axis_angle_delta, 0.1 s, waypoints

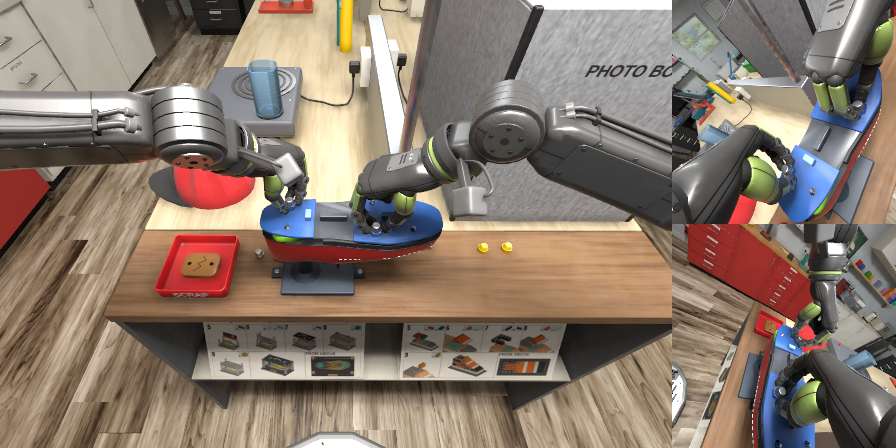R 416 -65 1004, 1 3 -100, 33 94 3, 9, tips 11 37 123, 24 63 125, 6 58 124, -10 40 64, -21 39 58. L 467 75 1005, 1 -2 -100, -87 50 -2, 10, tips 16 -34 124, 25 -59 126, 7 -59 125, -10 -40 61, -21 -40 55. Base. Head 0 50. Camera 100 -1 1387, 64 0 -77, 0 -100 0

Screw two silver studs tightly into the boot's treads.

right position: -0.2 0.1 -0.2; rotation: 0.01 -0.01 -1.00 34.4; gripper: 0.0; thumb: 0.7 1.4 -0.5; index: -0.2 -0.9 -0.3; middle: 0.0 -0.5 -0.2; ring: 0.0 0.0 -0.4; little: 0.1 0.0 -0.3
left position: 0.0 0.1 -0.1; rotation: -0.02 -0.01 -1.00 34.1; gripper: 0.0; thumb: 0.0 -1.6 -0.5; index: -0.2 1.1 -0.3; middle: -0.1 0.8 -0.3; ring: 0.0 0.0 -0.3; little: 0.0 -0.1 -0.3
base: 0.0 0.0 0.0
head: 0.5 -0.2
